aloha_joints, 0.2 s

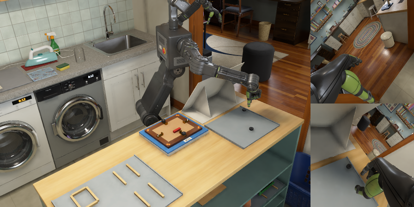R joints 73 107 -90 79 136 -69 -88, 270 -602 113, 0 -1 -100, 69 72 0, 20, tips 15 22 124, 15 71 125, 6 44 74, -10 40 66, -21 39 59. L joints 75 56 -35 101 65 -102 29, 508 337 331, 0 0 -100, -100 0 0, 96, tips 15 12 123, 21 -106 124, 4 -106 125, -13 -107 122, -28 -104 102. Torso joints 462. Base. Camera -696 -1946 1061, 24 83 -50, 95 -30 -6
[1.309, 0.979, -0.617, 1.755, 1.141, -1.776, 0.501, 1.00, 0.015, 0.012, 0.123, 0.021, -0.106, 0.124, 0.004, -0.106, 0.125, -0.013, -0.107, 0.122, -0.028, -0.104, 0.102, 1.279, 1.867, -1.572, 1.373, 2.378, -1.207, -1.529, 0.20, 0.015, 0.022, 0.124, 0.015, 0.071, 0.125, 0.006, 0.044, 0.074, -0.010, 0.040, 0.066, -0.021, 0.039, 0.059, 0.462, 0.000, 0.000, 0.000]

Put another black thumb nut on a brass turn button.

[1.309, 0.979, -0.617, 1.755, 1.141, -1.775, 0.501, 1.00, 0.015, 0.012, 0.123, 0.021, -0.106, 0.124, 0.004, -0.106, 0.125, -0.013, -0.107, 0.122, -0.028, -0.104, 0.102, 1.278, 1.823, -1.545, 1.436, 2.344, -1.281, -1.606, 0.21, 0.015, 0.022, 0.124, 0.015, 0.071, 0.125, 0.006, 0.044, 0.074, -0.010, 0.040, 0.066, -0.021, 0.040, 0.059, 0.462, 0.000, 0.000, 0.000]
